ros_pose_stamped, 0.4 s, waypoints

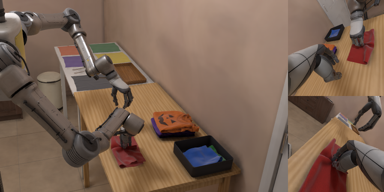R 548 -1 803, 0 7 -100, 0 100 7, 0, tips 18 49 132, 26 61 135, 6 59 135, -11 55 131. L 564 208 923, 0 0 -100, -77 64 0, 34, tips 14 -26 134, 25 -76 135, 6 -76 135, -11 -77 131. Base. Camera 289 -1330 1747, 23 87 -44, 97 -23 4
right_pose: {position: {x: 0.5478, y: -0.0015, z: 0.8032}, orientation: {x: -0.001, y: 0.999, z: 0.036, w: 0.001}}
right_gripper: {position: 0.0000}
right_thumb: {thumb_x: 0.0184, thumb_y: 0.0486, thumb_z: 0.1324}
right_index: {index_x: 0.0259, index_y: 0.0610, index_z: 0.1355}
right_middle: {middle_x: 0.0062, middle_y: 0.0591, middle_z: 0.1348}
right_ring: {ring_x: -0.0112, ring_y: 0.0553, ring_z: 0.1315}
left_pose: {position: {x: 0.5643, y: 0.2076, z: 0.9227}, orientation: {x: -0.425, y: 0.905, z: -0.002, w: 0.001}}
left_gripper: {position: 0.0344}
left_thumb: {thumb_x: 0.0144, thumb_y: -0.0256, thumb_z: 0.1342}
left_index: {index_x: 0.0251, index_y: -0.0758, index_z: 0.1354}
left_middle: {middle_x: 0.0065, middle_y: -0.0765, middle_z: 0.1352}
left_ring: {ring_x: -0.0113, ring_y: -0.0767, ring_z: 0.1315}
base: {forward: 0.0000, left: 0.0000, turn_left: 0.000}

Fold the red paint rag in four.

right_pose: {position: {x: 0.5476, y: -0.0006, z: 0.7986}, orientation: {x: -0.001, y: 0.999, z: 0.036, w: 0.001}}
right_thumb: {thumb_x: 0.0188, thumb_y: 0.0598, thumb_z: 0.1276}
right_index: {index_x: 0.0234, index_y: 0.0497, index_z: 0.1311}
right_middle: {middle_x: 0.0060, middle_y: 0.0548, middle_z: 0.1328}
right_ring: {ring_x: -0.0112, ring_y: 0.0554, ring_z: 0.1315}
left_gripper: {position: 0.0340}
left_thumb: {thumb_x: 0.0139, thumb_y: -0.0255, thumb_z: 0.1342}
left_index: {index_x: 0.0250, index_y: -0.0756, index_z: 0.1354}
left_ring: {ring_x: -0.0113, ring_y: -0.0765, ring_z: 0.1314}
base: {forward: -0.0001, left: -0.0001, turn_left: 0.000}
